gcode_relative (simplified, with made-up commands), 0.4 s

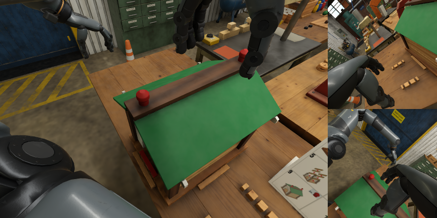R 318 71 524, -2 1 -100, 25 97 0, 75, tips 16 1 124, 28 92 125, 6 92 124, -17 92 121. L 482 513 333, 0 0 -100, -91 42 0, 75, tips 17 -1 124, 28 -92 125, 6 -92 125, -17 -93 121. Base. Head 29 49. Camera 118 37 630, 58 32 -75, 48 -88 0

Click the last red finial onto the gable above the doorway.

T1 G91 G1 X0.1 Y-0.4 Z0.3 A0.0 B0.0 C0.0 S74.8
T2 G91 G1 X0.0 Y0.0 Z0.0 A0.0 B0.0 C0.0 S74.9
